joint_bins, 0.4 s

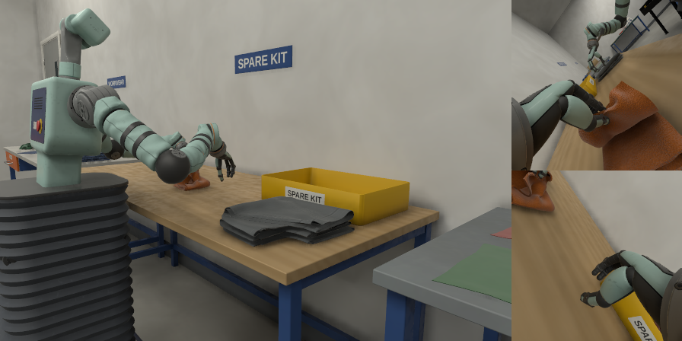R joints 24 55 -19 120 66 -76 44, 490 -244 107, 13 5 -99, 92 37 14, 37, tips 13 14 104, 17 64 105, 3 64 105. L joints 47 26 -14 67 124 -98 -43, 544 106 90, -1 -44 -90, 0 90 -44, 4, tips 13 -26 105, 18 -42 105, 2 -43 107. Torso joints 249. Base. Camera -288 -1369 349, 63 76 -16, 77 -63 0

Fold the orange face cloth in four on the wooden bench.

128 128 128 128 128 128 128 117 128 128 128 128 128 128 128 128 128 122 123 140 103 144 121 100 0 128 128 128 128 128 128 128 129 128 128 128 128 128
